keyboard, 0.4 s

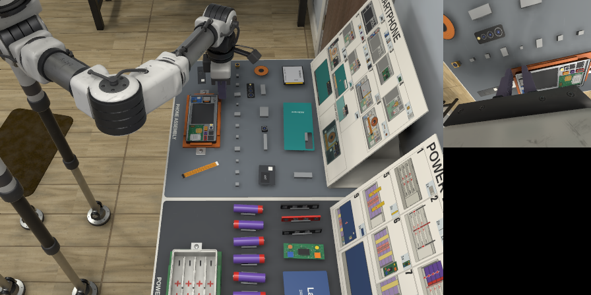R -32 897 888, -1 100 -1, -3 -1 -100, 20. Base. Camera 936, -3 79 61, 100 4 0

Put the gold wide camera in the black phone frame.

> d28 w85
